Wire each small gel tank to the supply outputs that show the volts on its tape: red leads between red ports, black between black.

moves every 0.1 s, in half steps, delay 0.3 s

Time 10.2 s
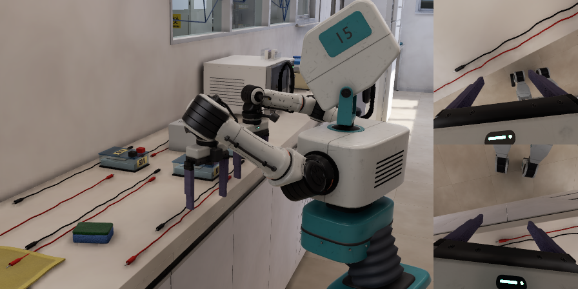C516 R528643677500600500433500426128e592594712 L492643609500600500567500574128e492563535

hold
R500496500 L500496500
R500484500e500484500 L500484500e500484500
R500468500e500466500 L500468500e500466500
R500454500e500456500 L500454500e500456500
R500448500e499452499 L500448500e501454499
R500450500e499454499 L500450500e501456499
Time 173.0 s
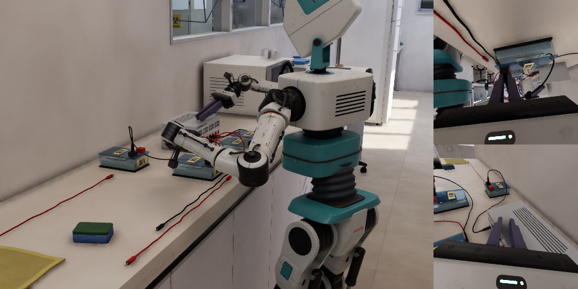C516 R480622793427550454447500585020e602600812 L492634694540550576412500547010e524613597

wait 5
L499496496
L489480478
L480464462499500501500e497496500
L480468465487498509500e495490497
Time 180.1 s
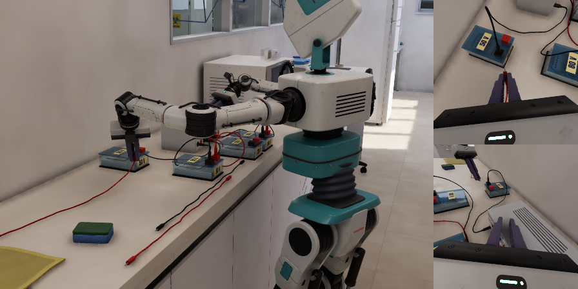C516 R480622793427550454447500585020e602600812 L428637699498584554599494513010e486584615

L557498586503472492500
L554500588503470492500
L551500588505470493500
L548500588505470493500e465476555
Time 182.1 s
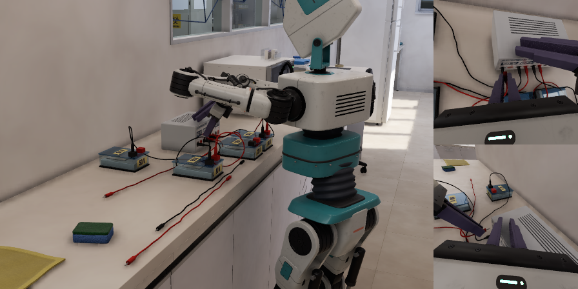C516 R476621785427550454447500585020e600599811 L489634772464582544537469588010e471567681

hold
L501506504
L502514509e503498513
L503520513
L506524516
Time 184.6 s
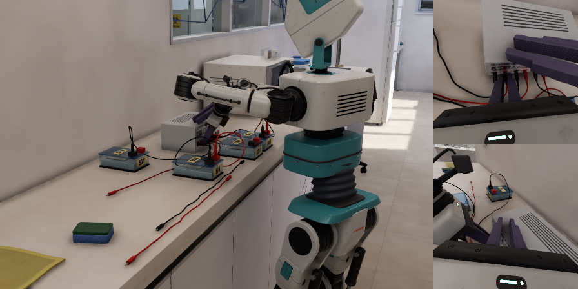C516 R477623785425547454447500585020e601603810 L486646782465583543537470588010e473573690

R499492501503498495500
hold
hold
hold
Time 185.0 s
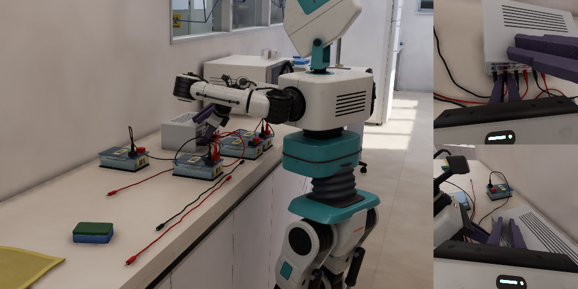C516 R476623785426550454447500585020e600601811 L486646782464582544536469588010e473573690

hold
hold
hold
R499502501
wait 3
L496500504500500500510
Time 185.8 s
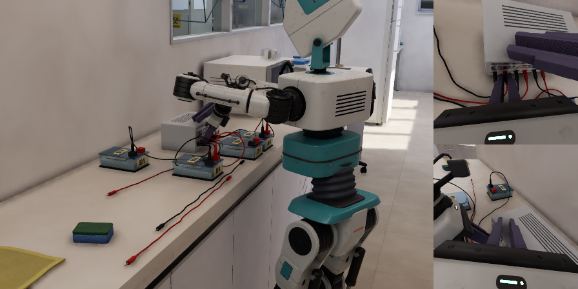C516 R476622785427550454447500585020e600600811 L486646782464582544536469588010e473573690

L496500504500500500507
L496500504501500501500
hold
hold
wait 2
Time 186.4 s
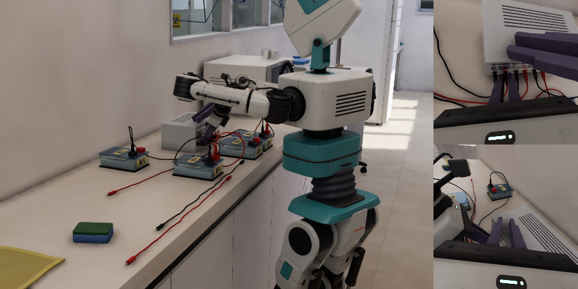C516 R476622785427550454447500585020e600600810 L486646783464582544536470588020e473573690

hold
hold
hold
hold
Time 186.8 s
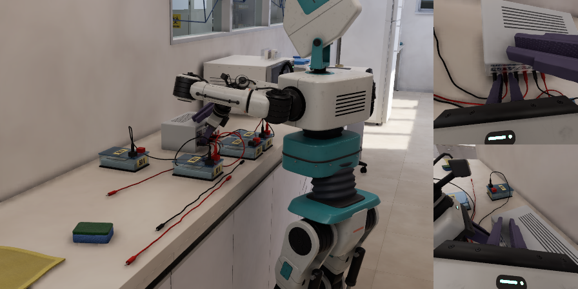C516 R476623785427550454447500585020e600600810 L486646783464582544537469588017e473573690

hold
L503492495
L511474485
L513456470500496500500
L510446451497490500500
L500444433496482498500e498462464
L487446418493474498500
L470456415492470497503
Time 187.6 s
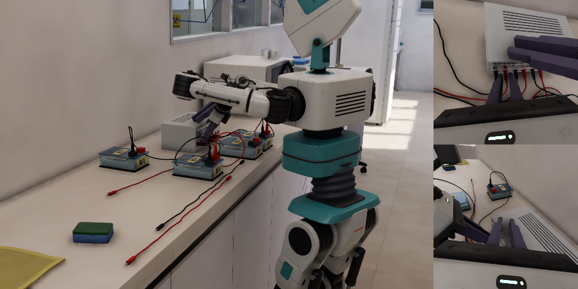C516 R476623785427550454447500584020e600600810 L487640779463582543536469588017e473570688

L453474413492470497500
L440490414492470497500e493496434
L431498416493470498500e494500433
L430500418493472498500
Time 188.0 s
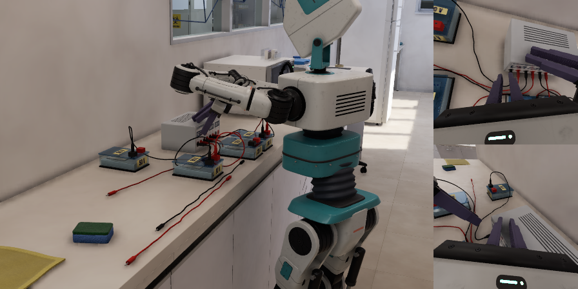C516 R476622785427550454446500584020e600600810 L485629763458584533519472594017e472564678

L430500418493472498500
L431502419492472499500
L433504418492472499500
L434504417493472498500e508512445
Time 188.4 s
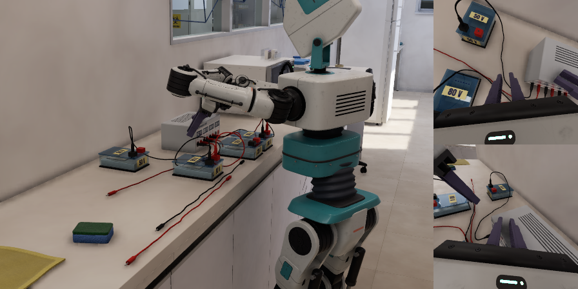C516 R476622785427550454447500584020e600600810 L471627744454586520498477597020e470564663

L436506415493470498500e509510447
L439506415493472498500e510514451
L440508411493472498500
L442510410493472498500
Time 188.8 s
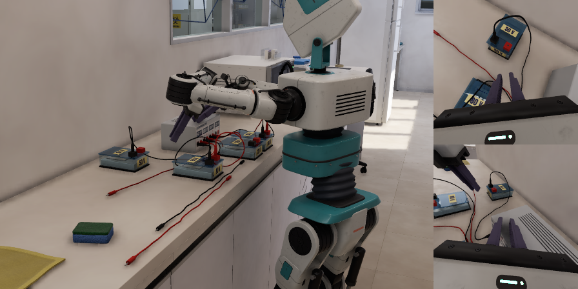C516 R476623785427550454447500585020e600600810 L456628726453588505477482596020e471568649

L445512410492472499500
L446514412492472499500
L449514409493472498500
L450516408493472498500
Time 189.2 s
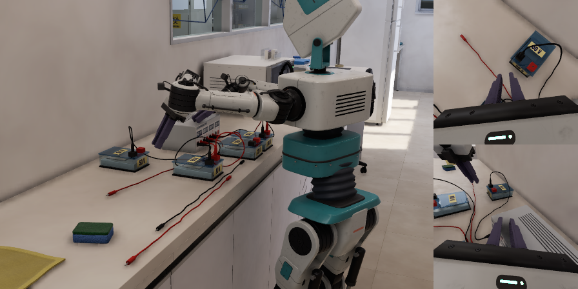C516 R476623785427550454447500584020e600600810 L442630707455589490456487589020e474572638

L452516406493472498500
L453518408493472498500
L455518407492472499500
L455516409492472499500
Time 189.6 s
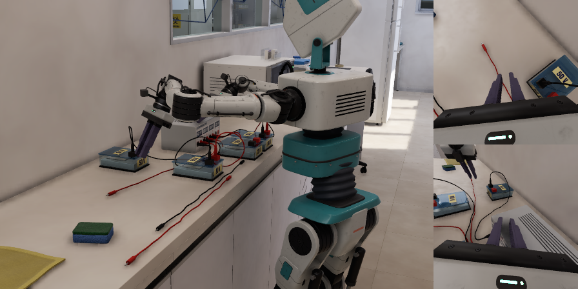C516 R476623785427550454447500585020e600600810 L431633686460589477438493578020e477577630

L456516411494474500500
L462514424494478500500
L474512446496484501500
L483506469497490500500
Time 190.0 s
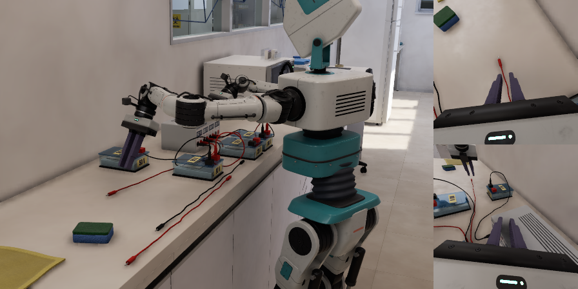C516 R476623785427550454447500585020e600600810 L420637666468588464422498563020e479580625

L491502484
L496500496
L499500499
hold
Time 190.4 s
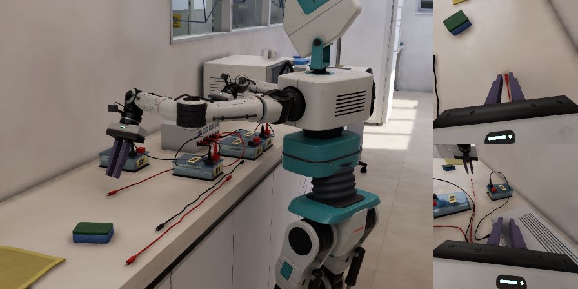C516 R476623785427550454447500585020e600600810 L414640653474587457415500552020e480581624

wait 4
R501500499
hold
hold
hold
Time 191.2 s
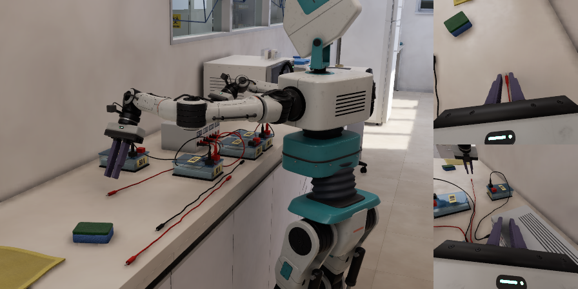C516 R476623785427550454447500585020e600600810 L414640652474587457415500552020e480581624

L501518501
L501536501
L501544501
L501544501
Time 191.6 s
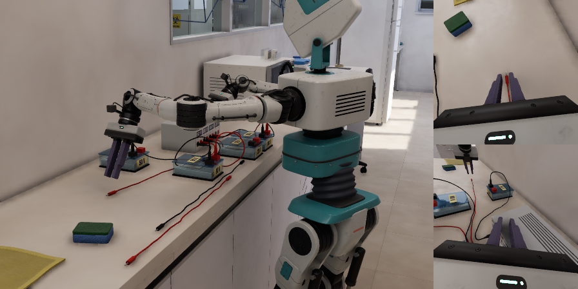C516 R476623785427550454447500584020e600600811 L413640652474587457415500552020e480581624

L500542503
L500534503
L500520500
hold
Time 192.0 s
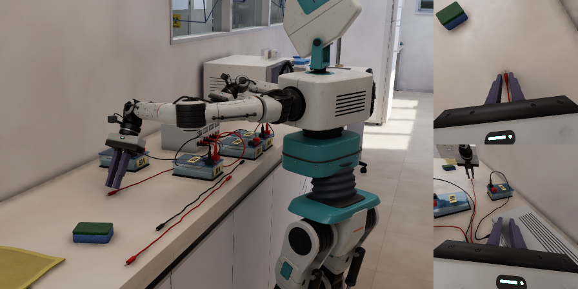C516 R476623785427550454447500585020e600600811 L414650653474587457415501552020e479582624

hold
L500500500500500500480
hold
hold
hold
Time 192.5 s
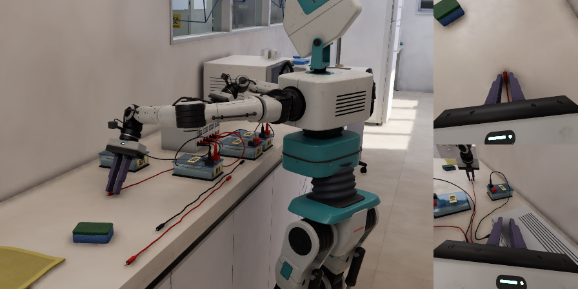C516 R476623785427550454447500585020e600600811 L414653653474587457415500552020e479582625

hold
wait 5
L502488506506498500500
L508474512514494498500
L512458519523490499500
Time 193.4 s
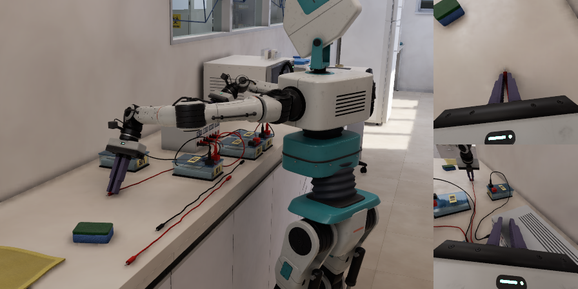C516 R476623785427550454447500585020e600600811 L414653653474587457415500552010e479582625

L514448525527488497500
L515442529531488496500
L518442532531486496500
L519446537531486496500
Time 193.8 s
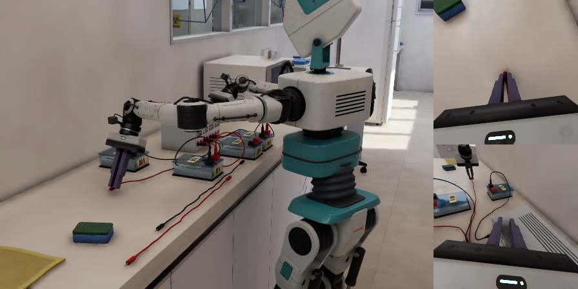C516 R476623785427550454447500584020e600600811 L415648655476591465413496548010e481582622

L517450541533486495500
L517454544533486495500
L518458545531486496500
L520460549531486496500
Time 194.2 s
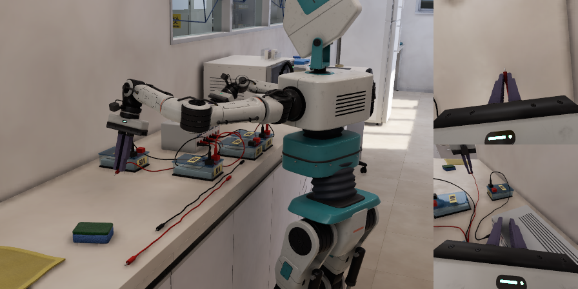C516 R476623785427550454447500584020e600600811 L419635662481597486408487537010e483582619

L518462554533486495500
L519466558534486496500
L520470559534486496500
L522474561533486495500
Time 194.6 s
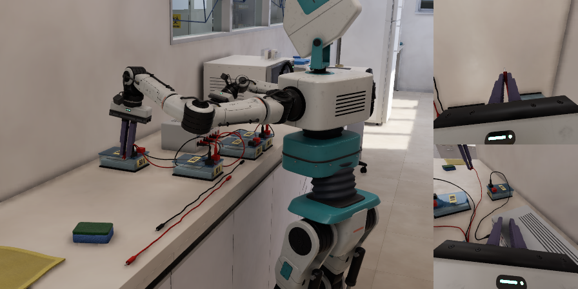C516 R476623785427550454447500584020e600600811 L423626673484598508404483523010e485582617

L520474562534486496500
L519478564533486498500
L517480565533486498500
L513482566533486495500
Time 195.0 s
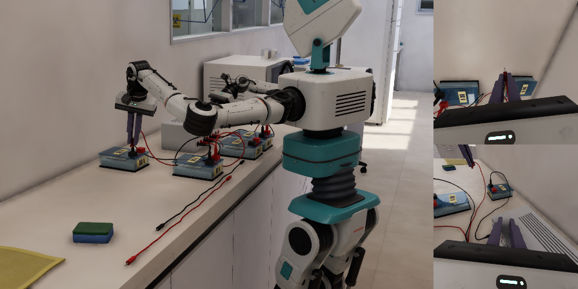C516 R476623785427550454447500584020e600600811 L428619686485594531402482508010e487582615

Re500500500 L510484566533486495500e509514492
L507486566534486496500
L504486568536486498500
L501492568533486498500
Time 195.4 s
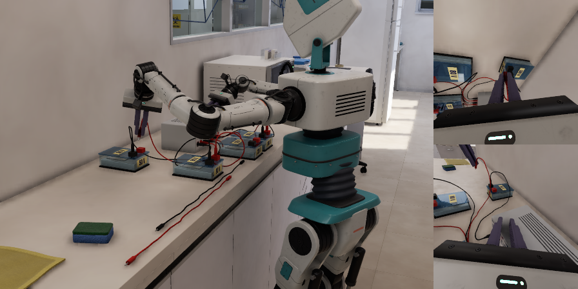C516 R476623785427550454447500584020e600600811 L431614700483584551402484493010e489584612

L499494568533488498500
L496498565531488496500
L494498559530488498500
L494498548523490499500
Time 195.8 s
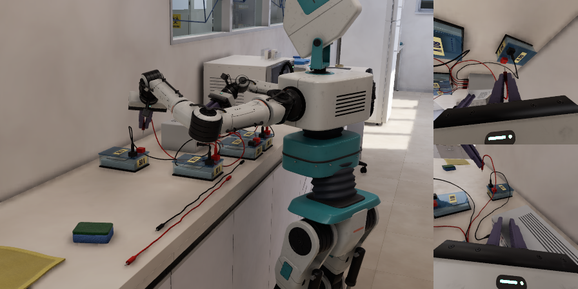C516 R476623785427550454447500585020e600600811 L432611715478569569403490479010e490586611

L495500534517492498500
L497500518510496499500
L498500507
L500500503
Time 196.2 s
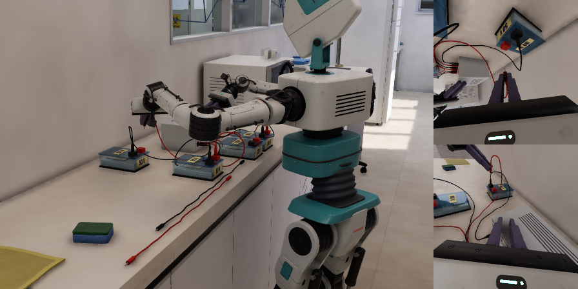C516 R476623785427550454447500585020e600600811 L431611728473554580405498469010e489585611

hold
hold
hold
L493518498500498500500
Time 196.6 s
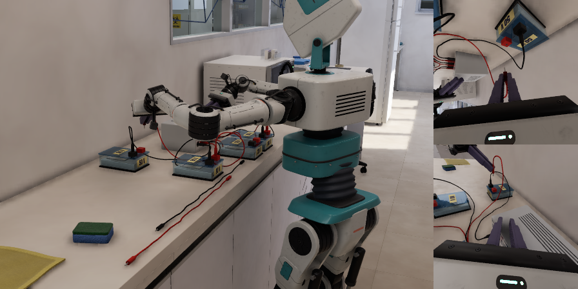C516 R476623785427550454447500585020e600600811 L431611731472550582405500467010e489585612

L485540495500496500500
L482558492501496501500
L483564493501496501500
L490560495500496500500
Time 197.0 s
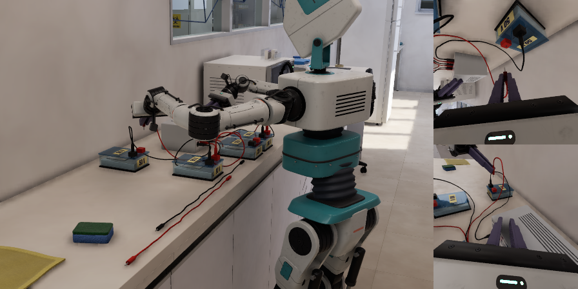C516 R476623785427550454447500585020e600600811 L430614730471551581406500466010e489585612

L496550498
L500536500
L501528499
L502528496499500499500
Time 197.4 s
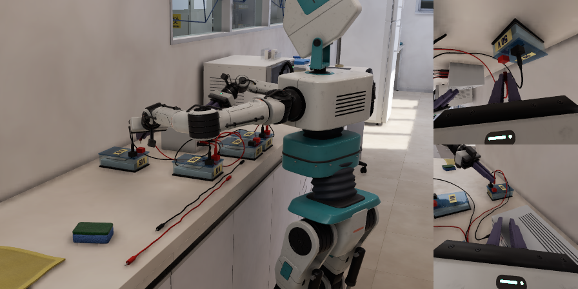C516 R476623785427550454447500585020e600600811 L427627729469550581407500464010e489585612

L503536495495500497500
L503540495
L503546492493500495500
L502540496
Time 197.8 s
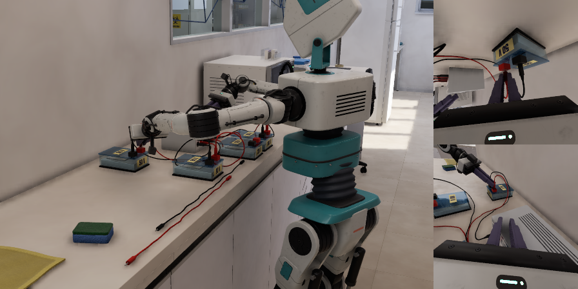C516 R477622785427550454447500585020e600600811 L427632729468549581407500464010e489585612

L501538499489502494500
L500530500490502495500
L500522500493502495500
L500514500
